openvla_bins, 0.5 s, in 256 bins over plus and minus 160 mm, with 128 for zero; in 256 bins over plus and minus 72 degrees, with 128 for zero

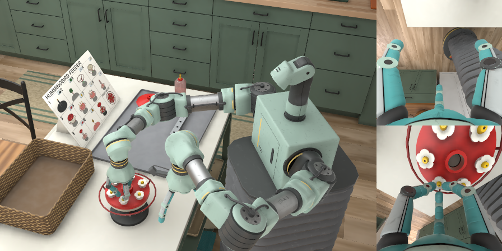R -233 243 1603, -1 78 63, 100 3 -2, 14, tips 0 -16 146, 13 8 146, -13 7 146. L -18 239 1359, -1 78 63, -23 -61 76, 142, tips 0 82 147, 71 -41 147, -71 -41 147. Base. Camera 1362, 1 -78 -63

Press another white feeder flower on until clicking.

127 144 140 128 128 128 27 128 128 128 128 128 128 128 128 128 128 128 128 128 128 128 255 128 128 128 128 128 128 128 128 128 128 128 128
